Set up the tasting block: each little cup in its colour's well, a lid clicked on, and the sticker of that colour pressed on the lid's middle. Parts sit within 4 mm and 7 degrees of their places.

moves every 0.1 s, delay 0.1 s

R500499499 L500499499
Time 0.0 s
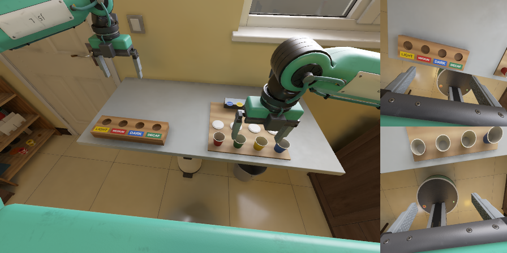C550 R547586311500600500600500492110e638544296 L442572369500600500600500491110e372531308

B500503499
B501511497
B503521493
B504532490
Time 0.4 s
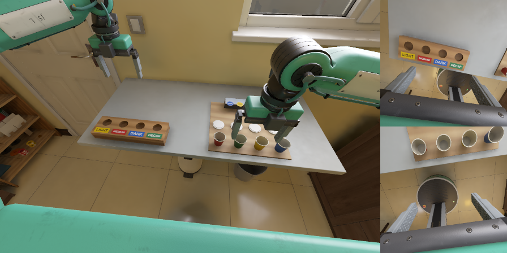C550 R547586311500600500600500492110e637544297 L441572369500600500600500491110e372532308

B505541488
L497500499 B506550485
B506555483
B507560482
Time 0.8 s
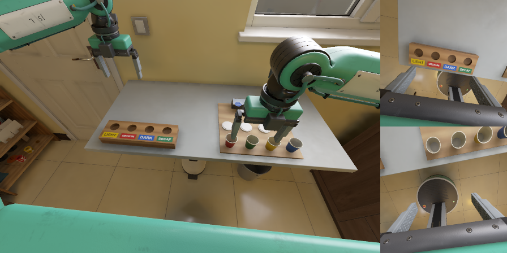C550 R547586311500600499600500492110e640544297 L442572369500600500600500491110e374532307

B508564481
B508565480
B508566479
B508562481
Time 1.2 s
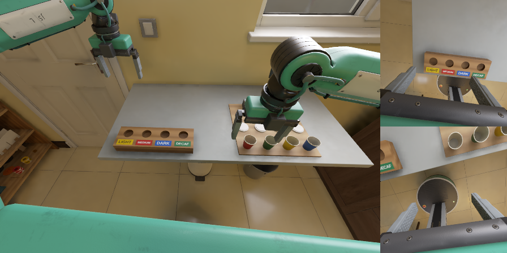C550 R547586311500600499600500492110e641544297 L442572369500600500600500491110e375531307

B507559482
B506553484
R503500498 B505547486
B504537489
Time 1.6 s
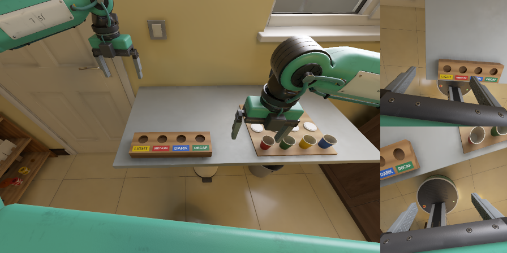C550 R547586311501600499600499492110e640544296 L442572369501600500600499491110e375531307

B503529491
B502518494
B501508497
hold
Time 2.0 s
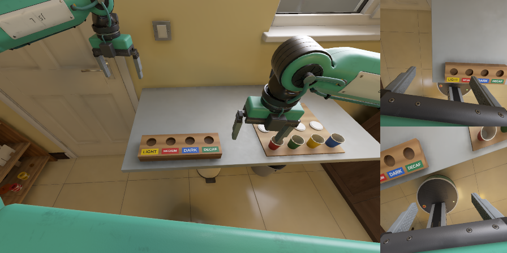C550 R548586311501600499600499492110e639545296 L442572369501600500600499491110e374531308

hold
hold
hold
hold
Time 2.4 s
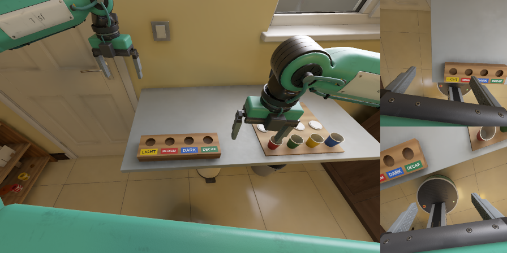C550 R547586311500600499600500492110e637545296 L442572369500600500600500491110e372531308

hold
hold
hold
hold
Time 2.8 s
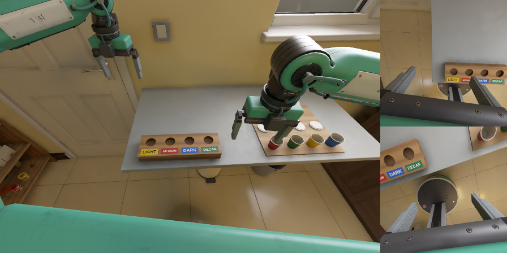C550 R547586311500600499600500492110e638544296 L442572369500600500600500491110e372531308

R498500497499501501500
R495501494497502503500
R491501490496504505500e500502500
R488501486494506507500e502500498
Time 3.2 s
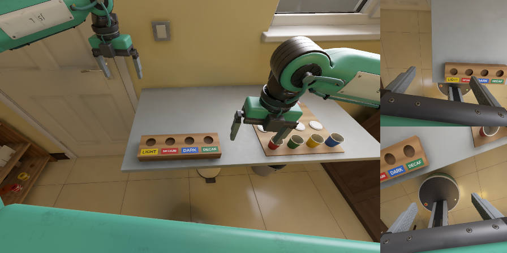C550 R546587310497600496599502490110e638545296 L442572369500600500600500491110e372531308

R484500483491507510500e502501497
R480499479488509512500e503505497
R476497476486512513500e502506498
R473494474483515514500e503505497
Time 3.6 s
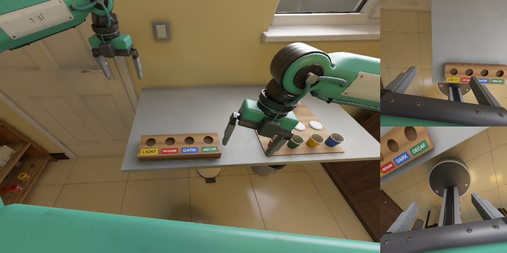C550 R538587301481597483596514476110e639545295 L442572369500600500600500491110e372531308

R471489473479517515500e504506496
R469484472476519515500e505509496
R468478473473522515500e504508495
R466471477469524515500e507507494
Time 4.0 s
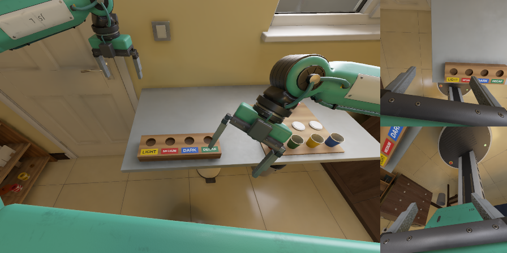C550 R525581290454580462581520445110e640548294 L442572369500600500600500491110e372531308

R467465483465526514500e506507494
R468461490461528513500e506510494
R471458500457529512500e507511493
R475456512454530511500e507508492
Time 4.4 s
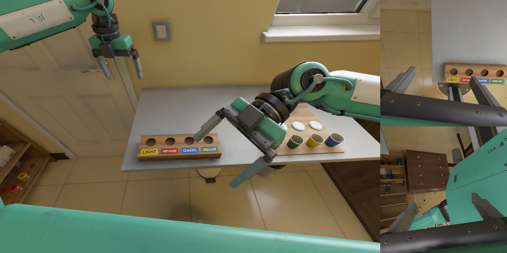C550 R510566284424544452549492413110e642550292 L442572369500600500600500491110e372532308

R480458526452531510500e508508491
R486463540450532510500e507509491
R493470554449532510500e506510492 Le502500502
R502480567448533510500e506508493 Le502501502
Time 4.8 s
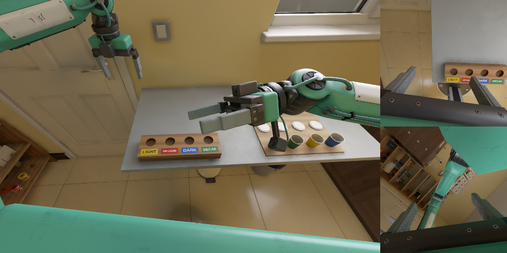C550 R502549298403504478514433427110e645553288 L442572369500600500600500491110e372532308

R512492576448534509500
R523503582449535509500
R535515583451536509500
R545527579452537509500
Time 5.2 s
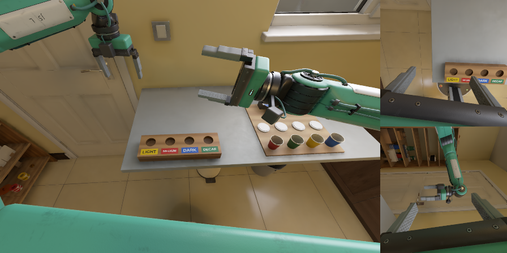C550 R508547332405495531503400494110e648554285 L442572369500600500600500491110e372532308

R553536569454537509500e505507493
R558545557455537509500e505507494
R562552544457536508500e505503493
R563555529459535506500e504502494
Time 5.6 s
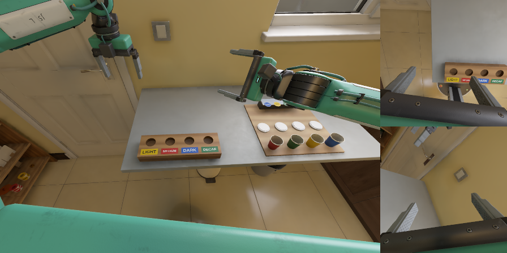C550 R531565361434523571528420552110e650556280 L442572369500600500600500491110e372532308

R563556515460535505500
R560554502462533504500
R557550492464531504500
R554545484466530502500
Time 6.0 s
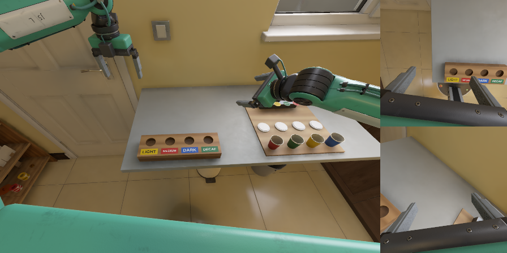C550 R558589367468564570564460566110e652557277 L442572369500600500600500491110e372531308

R550537479469528501500
R545530475471526500500
R539524473473523500500e501503498
R534518474476520500500e500505499
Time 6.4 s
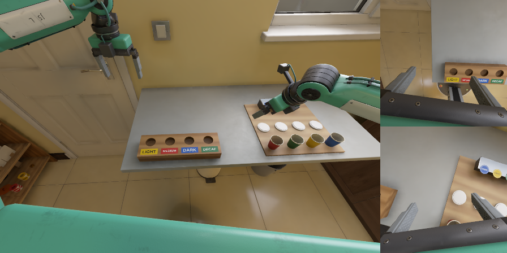C550 R580605356492592538590489543110e654557273 L442572369500600500600500491110e372531308

R529512476479517499500e500504500
R525508477481515499500
R520505479484512500500
R515503482487509500500
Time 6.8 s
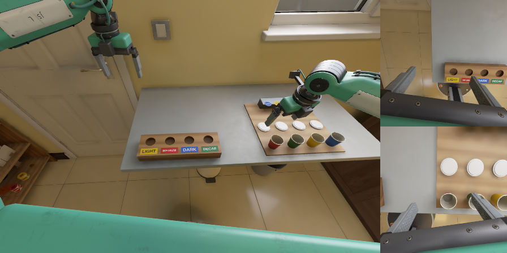C550 R591609348499599514597498525110e655558272 L442571369500600500600500491110e372531308

R510501486490507500500
R507500491493505500500
R504500494496503500500
hold
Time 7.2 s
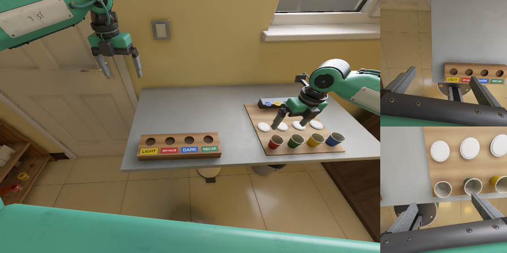C550 R595610343499600501599500516110e655558271 L442571369500600500600500491110e372531308

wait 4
R499498498
hold
hold
hold
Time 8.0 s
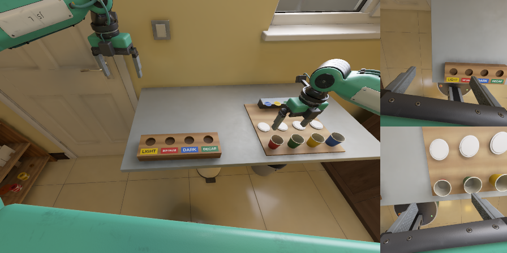C550 R595610342500600500599500515110e655557271 L442571369500600500600500491110e372531308

R499503499500500499495
R499509499500500499479
R498519499
R498527500500500500484
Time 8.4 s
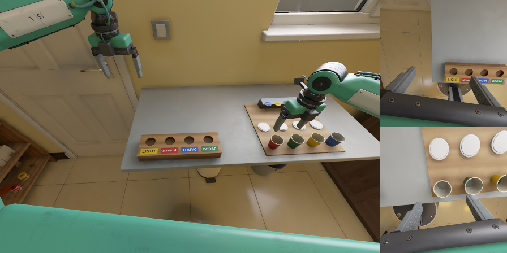C550 R595614342500600500599500515089e655559271 L442571369500600500600500491110e372531308

R498530500
R499528499500500500495
R499521499
R499513499
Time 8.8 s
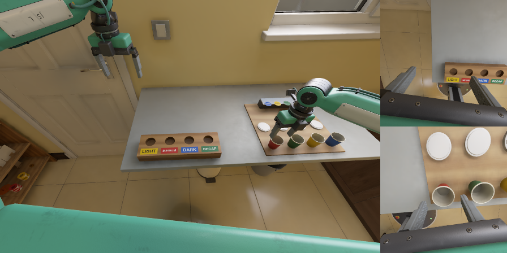C550 R594626342500600499599500515068e655563272 L442571369500600500600500491110e372531308

R499505499
hold
hold
R500505499
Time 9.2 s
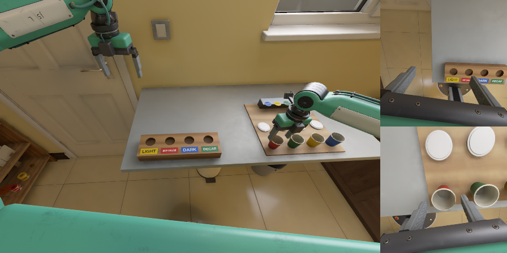C550 R594628342500600500599500515068e655564272 L442571369500600500600500491110e372531308

R500511499
R500514498
R500512498
R499507499
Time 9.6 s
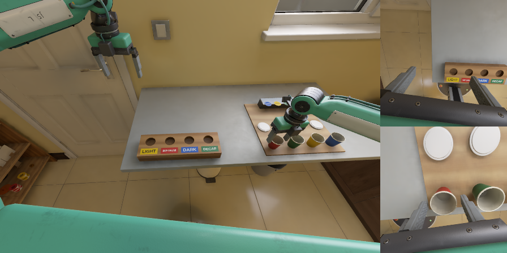C550 R594633342500600499599500515068e654566272 L442571369500600500600500491110e372531308

R499502499
hold
R500499499
R500499499500500500478
hold
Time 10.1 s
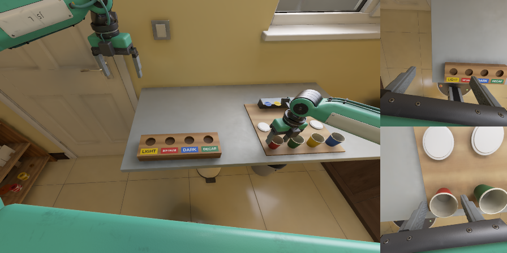C550 R594634342500600500599500515068e654566272 L442571369500600500600500491110e372531308

hold
hold
R500498499 L499499499
R499493499e499495503 L494499498
